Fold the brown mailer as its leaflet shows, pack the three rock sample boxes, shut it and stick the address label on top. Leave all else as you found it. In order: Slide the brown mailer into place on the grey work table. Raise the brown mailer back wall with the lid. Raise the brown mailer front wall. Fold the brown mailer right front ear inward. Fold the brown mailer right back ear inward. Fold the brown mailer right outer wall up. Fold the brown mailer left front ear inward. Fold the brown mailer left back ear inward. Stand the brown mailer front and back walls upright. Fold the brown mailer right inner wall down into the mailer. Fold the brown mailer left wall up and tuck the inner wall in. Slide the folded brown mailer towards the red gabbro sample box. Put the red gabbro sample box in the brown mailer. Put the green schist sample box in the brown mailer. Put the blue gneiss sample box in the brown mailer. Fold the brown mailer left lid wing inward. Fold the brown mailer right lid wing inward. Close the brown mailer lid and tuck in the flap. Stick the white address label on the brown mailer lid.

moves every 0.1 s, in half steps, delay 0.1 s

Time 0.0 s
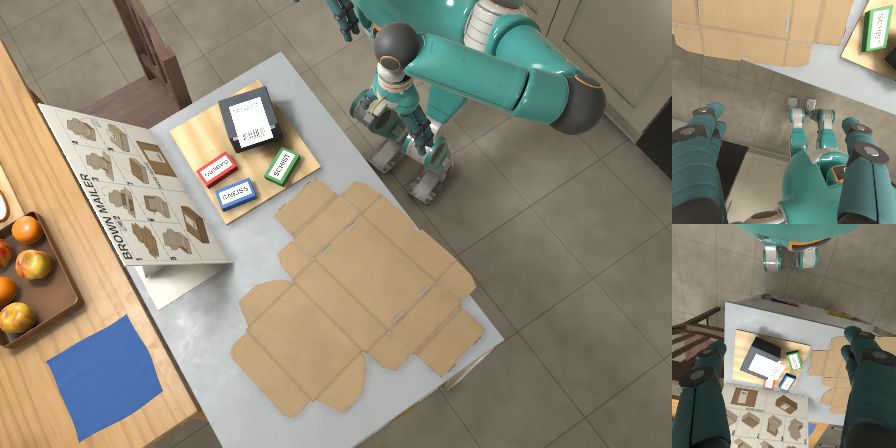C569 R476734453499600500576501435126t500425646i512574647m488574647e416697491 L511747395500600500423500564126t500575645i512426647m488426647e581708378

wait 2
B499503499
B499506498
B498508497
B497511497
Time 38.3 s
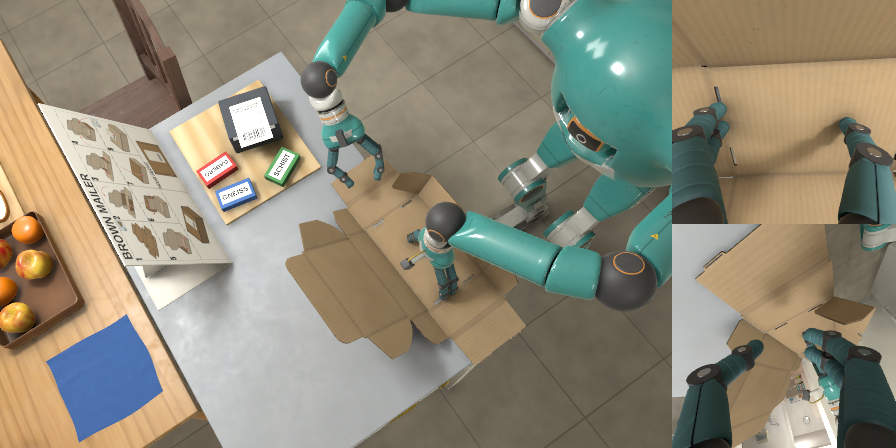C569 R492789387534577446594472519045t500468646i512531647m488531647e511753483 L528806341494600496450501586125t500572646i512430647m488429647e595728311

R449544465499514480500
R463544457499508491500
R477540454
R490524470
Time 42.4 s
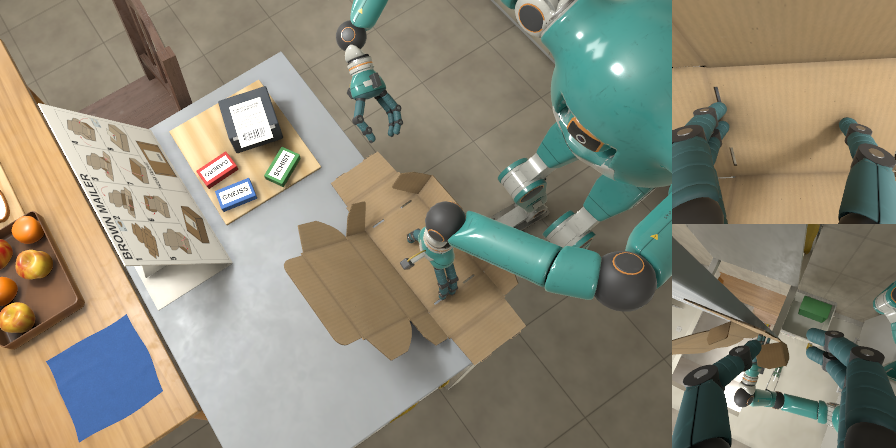C569 R505807425529545416577542548050t500466645i512533647m488533647e533743521 L528806341494600496450501586125t500572645i512430647m488429647e595728311

R497558481
R497558475
R501542470
R510524465
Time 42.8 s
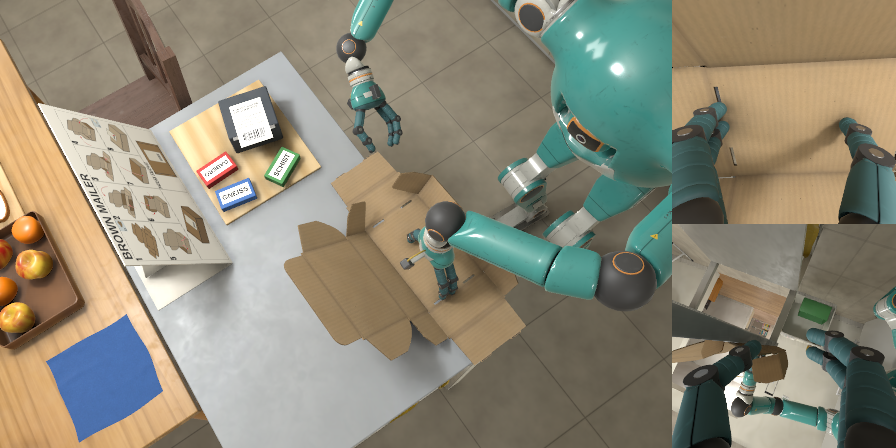C569 R504816422529545415577542548050t500466645i512533647m488533647e531753520 L528806341494600496450501586125t500572645i512430647m488429647e595728311

R510506463
R508488469501500503500
R505474476505500504500
R497458480508498507500
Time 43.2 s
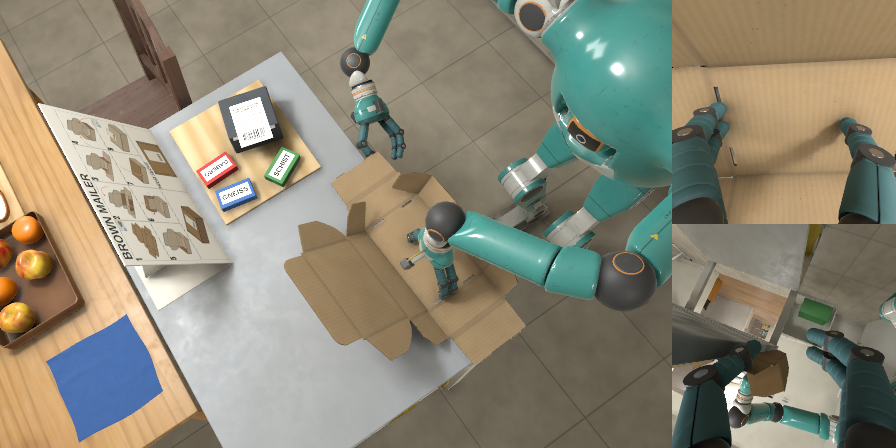C569 R507818415529545416577542549050t500466645i512533647m488533647e529757518 L528806341494600496450501586125t500572645i512430647m488429647e595728311

R490448481508496512500
R482442475510496517500
R475438471513494520500
R479438461514490525500 Lm500512503
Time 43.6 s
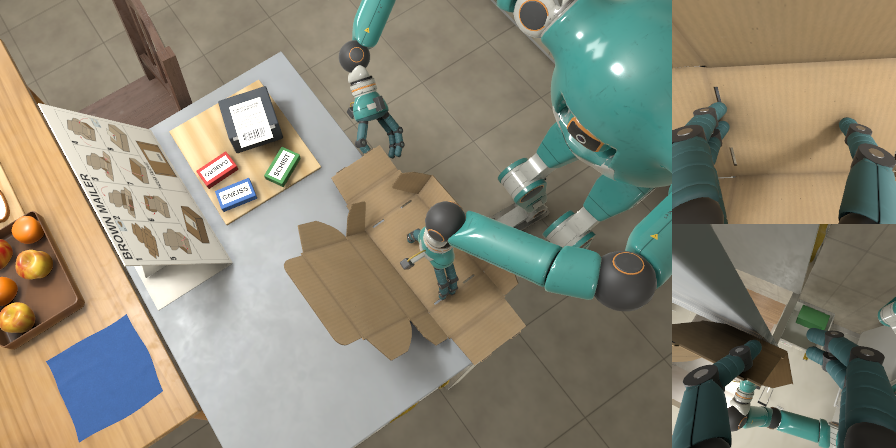C569 R505807410526553419572546553050t500466645i512533647m488533647e527750516 L528806341494600496450501586125t500572645i512430647m488429647e595728311

R485442455515488527500
R498448450515488527500
R512454449516484530500
R521462448517480533500
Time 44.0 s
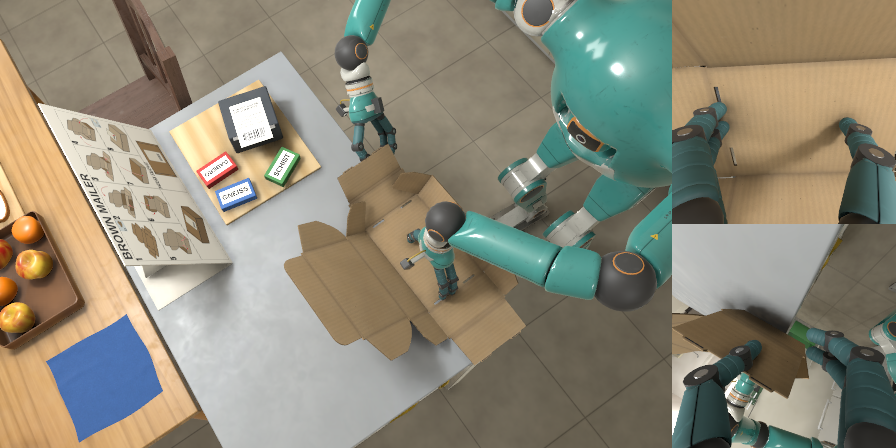C569 R502794401520566428557552564049t500466645i512533647m488533647e523746510 L528806341494600496450501586125t500572645i512430647m488429646e595728311

R529468445516478535500 Lt500494503
R531478444516476535500t500499501e467500437
R531488444518476535500e467496426
R531498444521476534500t500499501
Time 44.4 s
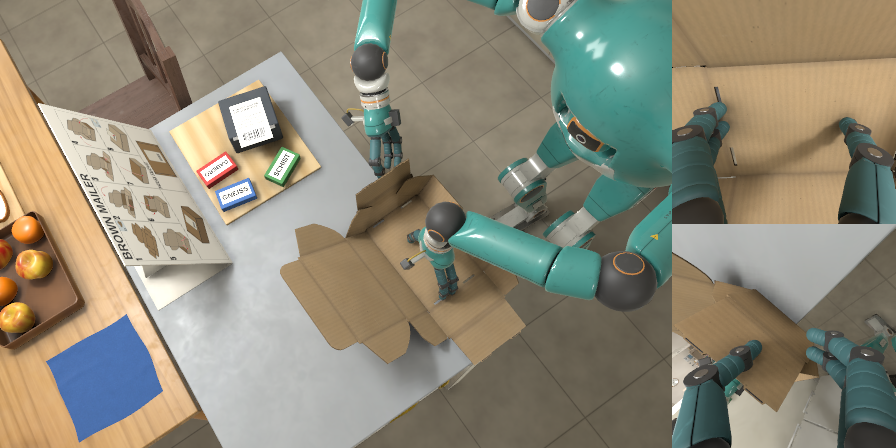C569 R508787390512579440531555578049t500466645i512533647m488533647e516746498 L528806341494600496450501586125t500572646i512430647m488429646e595728311

R531506444523476533500 Lt500493502
R530516445526476532500
R527524448529476531500t500499500 Lt500493501
R526534450531476530500
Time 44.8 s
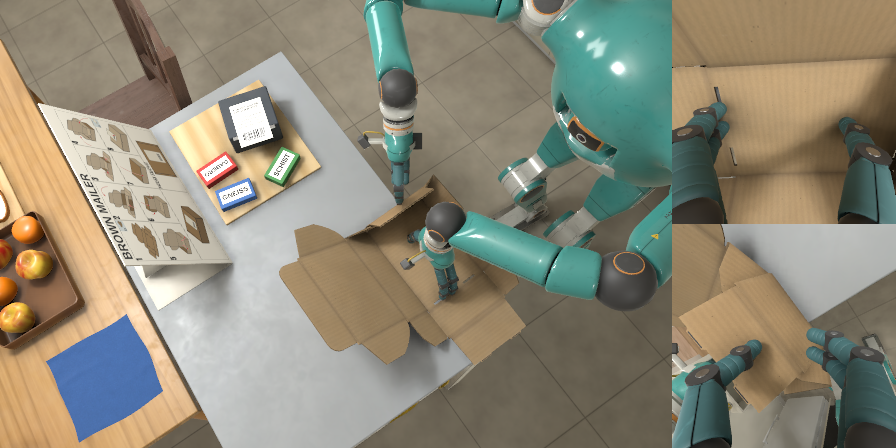C569 R514787378500589455503545589049t500466646i512533647m488533647e510746478 L528806341494600496450501587125t500572646i512430647m488429646e595728311

R523536460527478524500 Lt500494501
R504512495504496501500t500497500 L503522499
R487502533484514476500
R472490553474524464500t500493501
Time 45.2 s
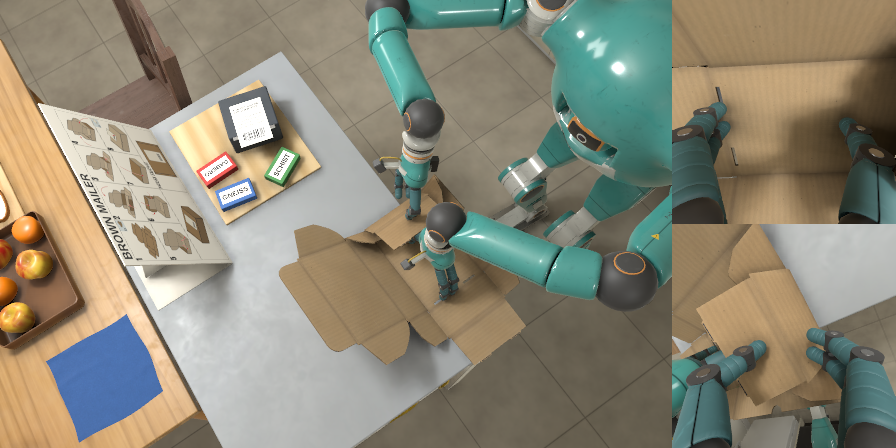C569 R517790372490594467488532594046t500470645i512533647m488533647e508746464 L528806341494600496450501587125t500572645i512430647m488430646e595728311

R465484559470526462500 Lt500494502
R461488564472526463500
R458492567475526464500 Lt500495502
R454490568479524466500t500500501 Lm500512504
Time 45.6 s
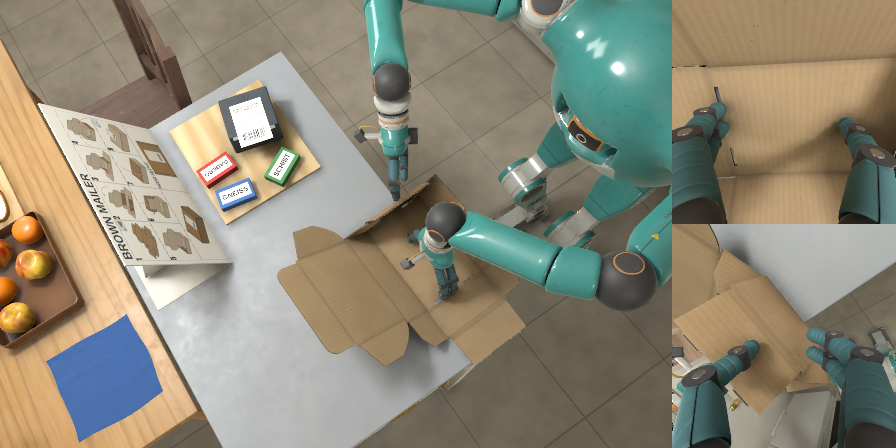C569 R511787384506585448516551585052t500464645i512533647m488533647e512747489 L528806341494600496450501587124t500571645i512430647m488429646e595728311

R454484566483520472500t500502500e539472576 Le497508501
R463462556489514478500
R470446544493510484500 Lt500496502
R482462523t500501500
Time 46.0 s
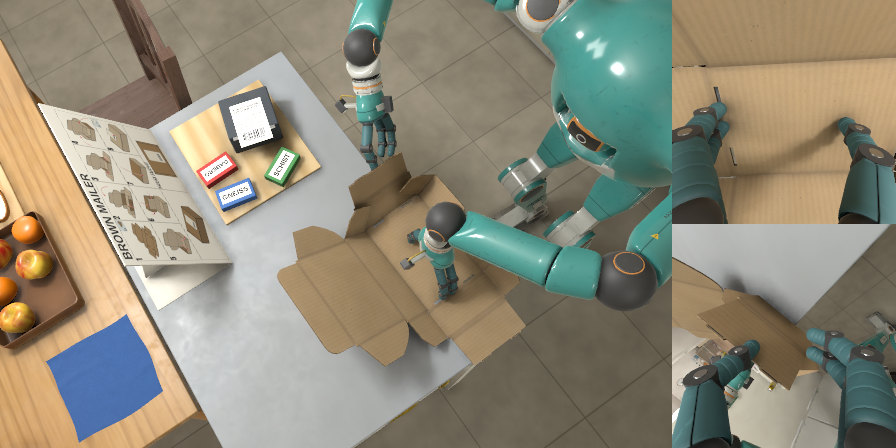C569 R502782398514575436540555573051t500465646i512533647m488533647e520742505 L528806341494600496450501587124t500570646i512430647m488429647e595728311

R493490506
hold
Lt500497501
hold
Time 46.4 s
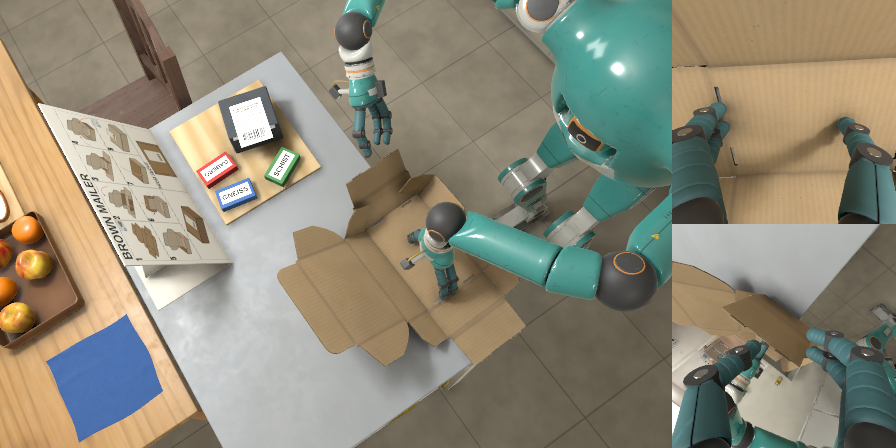C569 R500777401515574434543555572050t500465646i512533647m488533647e522740507 L528806341494600496450501587124t500571646i512430647m488430647e595728311

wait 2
R498504499 Lt500498501
Lm500511503
hold
Lt500498500
hold
R496484499501500503500 Lt500499500
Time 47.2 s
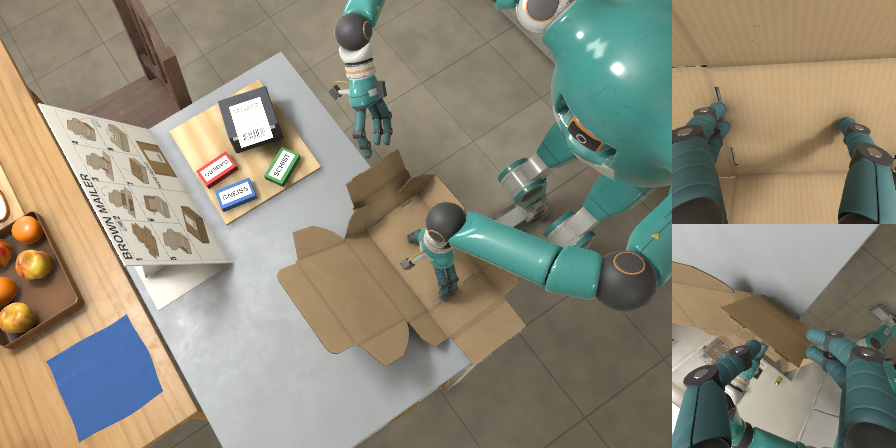C569 R500777401515574434543555572050t500466646i512533647m488533647e522740507 L528806341494600496450501587124t500571646i512430647m488430647e595728311

R496450500502498505500
R498436495507494516500t500492500i500509500m500508500
R500446483513488527500t500484500i500517500m500517500
R504466474518482535500t500477500i500524500m500524500 Lm500510503
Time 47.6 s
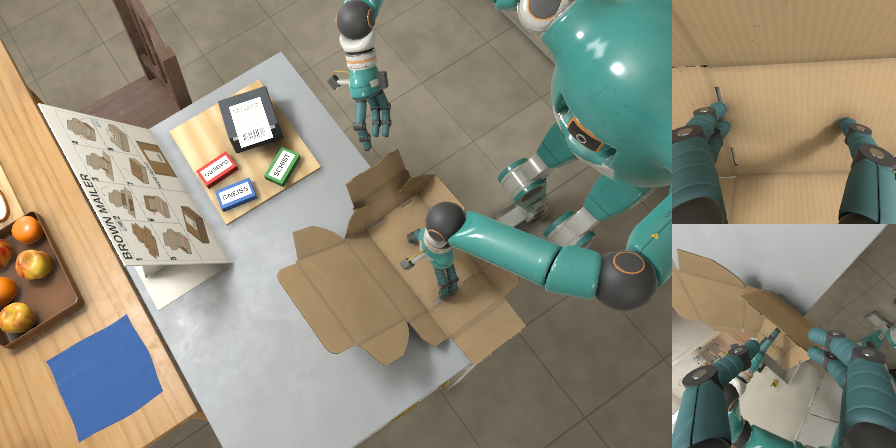C569 R500767401510577438536556575058t500462646i512537647m488537647e521738506 L528806341494600495450501587124t500571645i512430647m488430647e595728311

R506486470522480543500t500476500i500523500m500523500
R506496468522478548500t500485499 Lm500510502
R504498467521478549500
R504498467524478548500 Lm500509502
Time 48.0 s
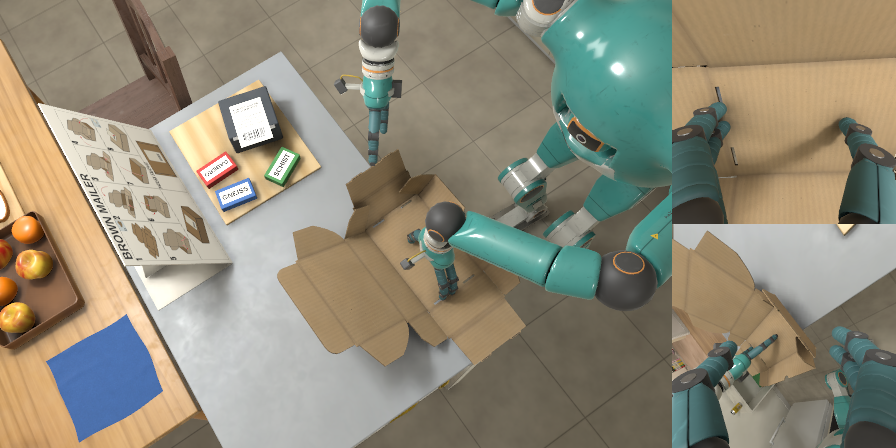C569 R501763394492587451505549587107t500437646i512562647m488561647e515737495 L528806341494600496450501587125t500572645i512430647m488430647e595728311

R506498468524478548500t500499500
R506500468524478548500e486484443 Lm500509503
R506500470524478548500
R508500469522478548500 Lt500498501
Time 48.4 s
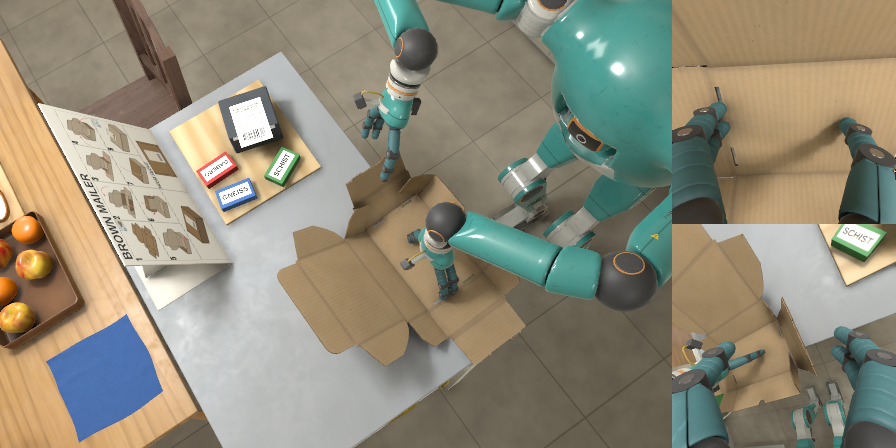C569 R502763388466587464474529592110t500436645i512563647m488562647e511735481 L528806341494600496450501587125t500572645i512430647m488430646e595728311

R511502468521478545500 L503518497
R518506466519482540500 L507508492m500509503
R528512462515486532500 L512492486t500497502
R541518456510490523500 L520470478502498501500m500506502
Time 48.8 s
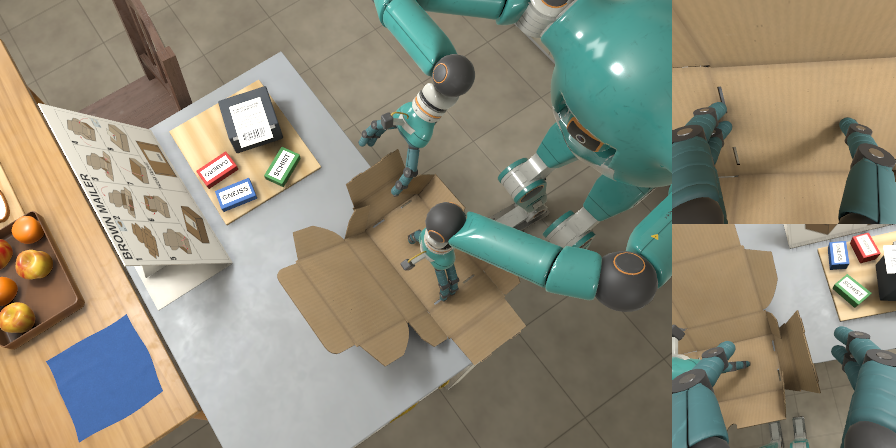C569 R505763381444577469455503589110t500436645i512563647m488563647e510733468 L529805340495600495450502587123t500572645i512430647m488434648e596728311

R553522454507492516500 L526448472503494503500t500499501m500499500
R555524453 L534438468504486501500t500493499i500508500m500503498
R548526455 L542440470508478501500t500491499i500512500m500505498
R537528457e513480445 L550448472511468504500t500491499i500511500m500506498e532486478
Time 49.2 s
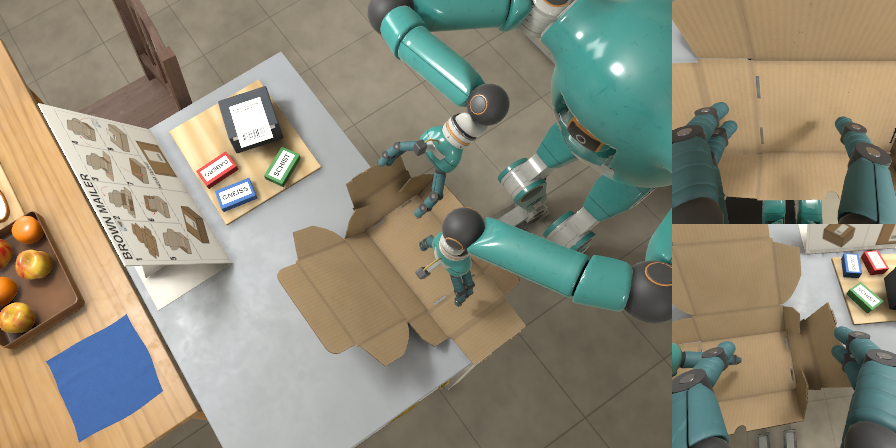C569 R516768371439573470451495587110t500436645i512563647m488563647e510734452 L535794334494600498444499583112t500566647i512434647m488439648e604723305

R527526459 L557458475516456504500t500492499i500511500m500508499e575474463
R519522462500500500500 L563462478519450507500t500494499i500511499m500510499e587474461
R515522463 L565464478519446507500t500494500i500511500m500511500e592482464
R513526462 L566472481520446504500t500494500i500512500m500512500e592492468
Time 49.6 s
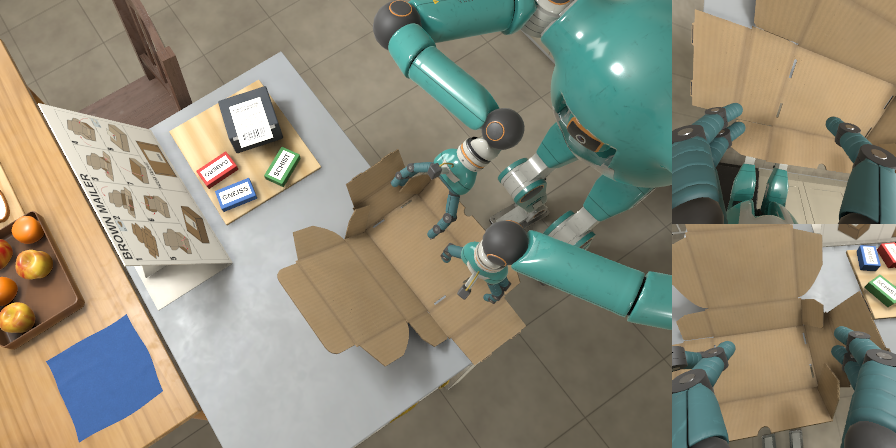C569 R521773362438573470451495587110t500436645i512563647m488563647e513732441 L548785329489599506420487559089t500556646i512449646m488450647e620717297

R510526463 L562472484522446504500t500493500i500512500m500512500e592494474
R505530465 L558478491521446506500t500492500i500512500m500512500
R497540469 L552490499519444506500t500491500i500512500m500512500
R488554471 L545502507519444506500t500491500i500512500m500512500
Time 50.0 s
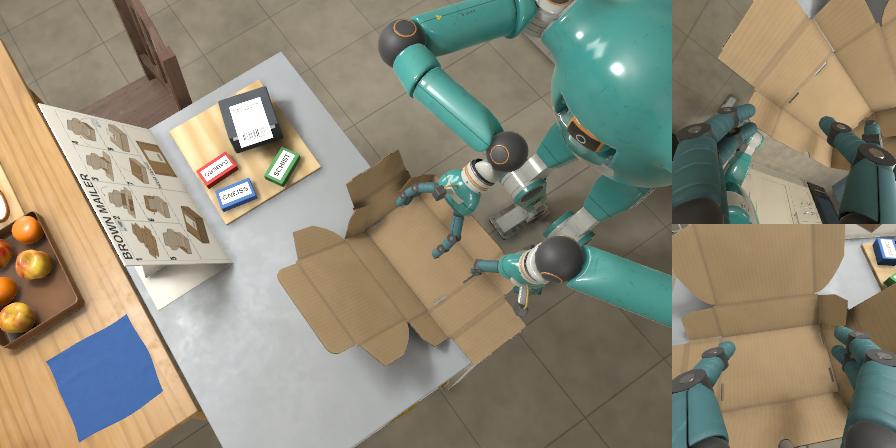C569 R523779354439573470451495587110t500436645i512563647m488563647e515736433 L561779326479597515405476518067t500547646i512462647m488463647e640716291

R479564472 L538514517519446506500t500492500i500512500m500512500
R475570477 L533522524519448506500t500489500i500505500m500505500
R473570481 L526528526519452506500t500488500i500505500m500505500
R476566484 L523530524516458504500t500488500i500504500
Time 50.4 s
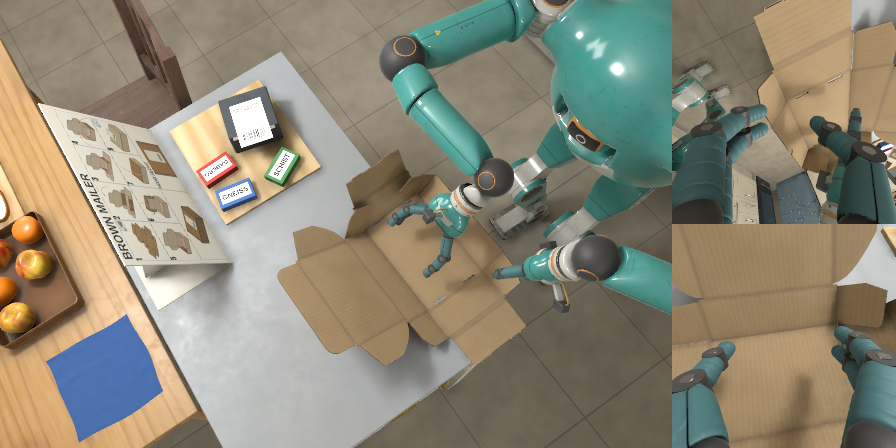C569 R519794348439573470451495587110t500436645i512563647m488563647e515743429 L569782330467593518407472476045t500536646i512474647m488475647e654719289

R480558486 L516530519512468503500t500498499m500504499
R487548490 L510528513508480501500t500491497i500509498m500508498
R491540494 L506528507504488500500t500497499i500502499m500502499
R496528499 L503522503502494501500t500491498i500505498m500505499
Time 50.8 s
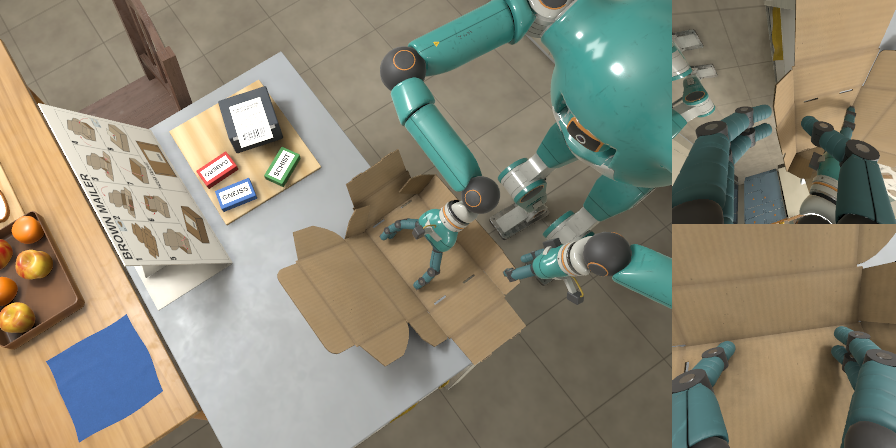C569 R515805345438573470451495587110t500436645i512563647m488564646e516751429 L572789334462591517415473455029t500526644i512480646m488480646e658721288

R497526501 Lt500500501i500496501m500496501
Rm500497501 Lt500499500i500500501m500499500
Lt500502501i500496501m500496501
Rm500496501 Lt500501501
Rm500495501
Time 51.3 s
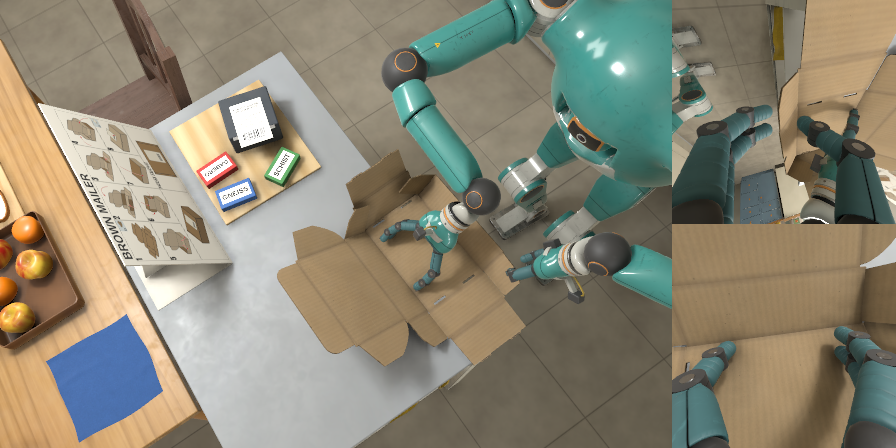C569 R515805345438572469451495587111t500436645i512563647m488566646e516752428 L572791335461591517416473453028t500523645i512479646m488479646e658722288

Rm500494502
L495502496
hold
Rm500493502
L496502499
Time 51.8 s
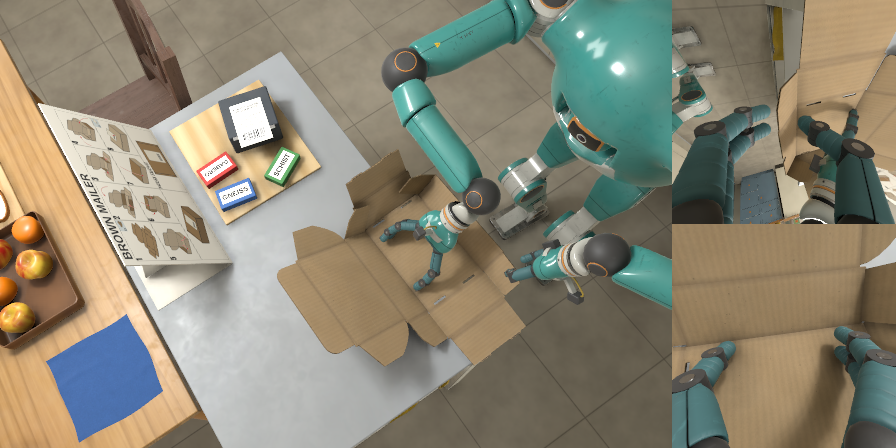C569 R515805345438572469451495587111t500436645i512563647m488565646e516752428 L572791334461591517416473453030t500524645i512477646m488478646e658722288

Rm500492503
Rt500499501 L494504498
R497528503m500491503 L488524493498506499500e487496499
L479542487497508501500
R495530502t500499500 L474540483
R496532500m500494502 L472528478
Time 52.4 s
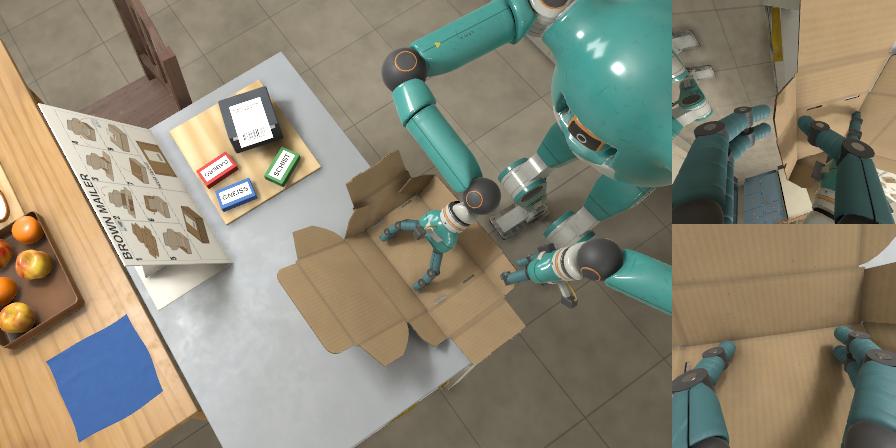C569 R515805345437572469451495587111t500436646i512563647m488565646e516752428 L570795333461591517415472456030t500524645i512477646m488478646e655722288

Rt500504500i500497500 L467508476503492499500
Rt500506501i500496501 L461490478508484497500
L457476485509480495500
Rt500504501m500493501 L453470494509478495500
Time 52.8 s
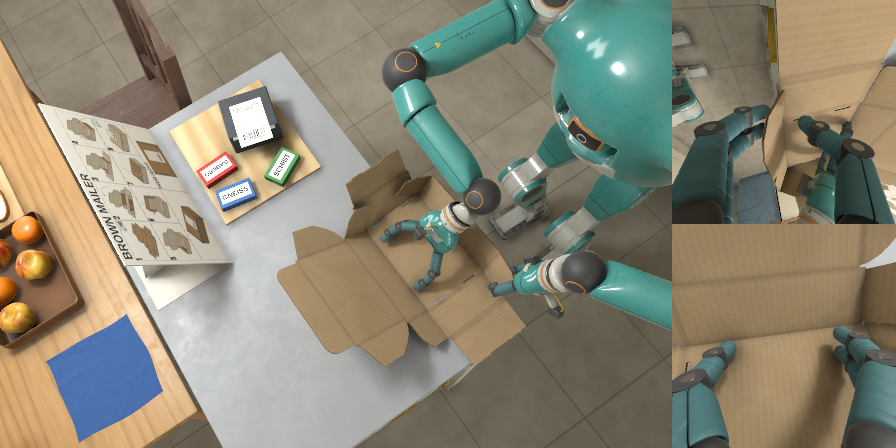C569 R515805345438572469451495587109t500437646i512561647m488566646e516752428 L564798329461591518417474451030t500524645i512477646m488476647e650723288

Rt500503501 L451474510508480497500
Rt500502501i500501500m500493502 L450480523507484499500m500503499
R496532505i500501499 L452486535m500504499e447484513
Rt500499500i500502499m500493502 L457488539502496501500m500504499
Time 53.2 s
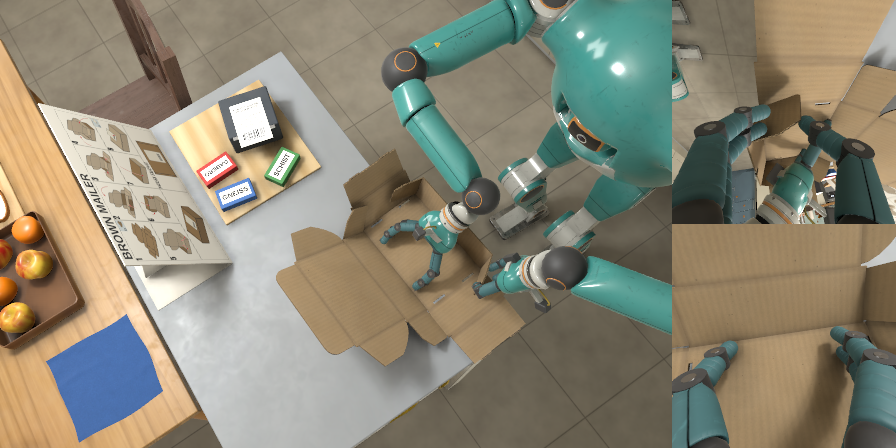C569 R514805345438571468450495587107t500439646i512559648m488568645e516752429 L555792330462591517424480439034t500526646i512477646m488472647e642721289

Rm500493502 L496496505500500500500t500495499i500503500m500505499
Rt500498500 L534498464500504500500t500499500i500500501m500501500
Ri500501500 L545490451m500501500
Rt500498500i500501500m500495501 L536482458504502501500t500506500i500495500m500496500
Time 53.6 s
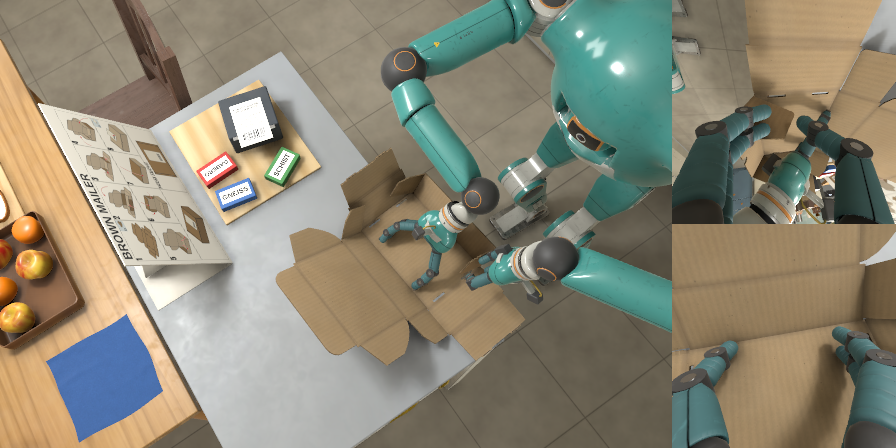C569 R514805345437571468451495587108t500439646i512561647m488567645e516752428 L553790331462591517424480439028t500522645i512478647m488477646e641720289

L516476465512496498500t500509500i500492499m500492500
Ri500501500 L499478465519488495500
L485490462527480491500i500495500
L477500456535474488500
